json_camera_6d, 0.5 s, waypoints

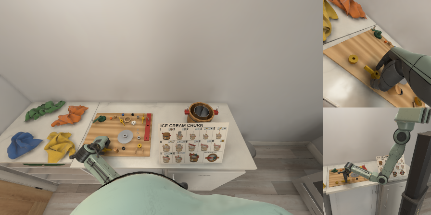R -403 288 861, 0 66 75, -8 -75 66, 23, tips 20 26 148, 20 86 150, 8 52 89, -13 48 79. Base. Head -25 49. Camera 872, 0 -66 -75
{"arm": {"position": [-0.403, 0.288, 0.861], "rotation": [-0.997, 0.061, -0.052, -0.080, -0.746, 0.661], "gripper": 0.023, "thumb": [0.020, 0.026, 0.148], "index": [0.020, 0.086, 0.150], "middle": [0.008, 0.052, 0.089], "ring": [-0.013, 0.048, 0.079]}, "base": [0.000, 0.000, 0.000], "head": [-0.443, 0.849]}

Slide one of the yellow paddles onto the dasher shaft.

{"arm": {"position": [-0.403, 0.290, 0.864], "rotation": [-0.997, 0.062, -0.055, -0.082, -0.745, 0.661], "gripper": 0.016, "thumb": [0.020, 0.031, 0.149], "index": [0.020, 0.080, 0.150], "middle": [0.008, 0.052, 0.089], "ring": [-0.013, 0.048, 0.079]}, "base": [0.000, 0.000, 0.000], "head": [-0.442, 0.849]}
